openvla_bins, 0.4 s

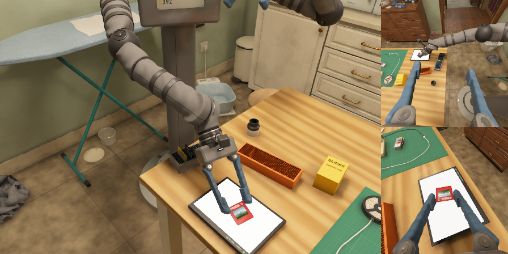R 114 191 776, 35 93 -8, -88 30 -37, 49. L 159 -362 893, -51 86 -6, -62 -31 72, 124. Camera 669, -1 -78 -62

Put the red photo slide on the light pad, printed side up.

128 128 128 128 128 128 148 128 128 128 128 128 128 255
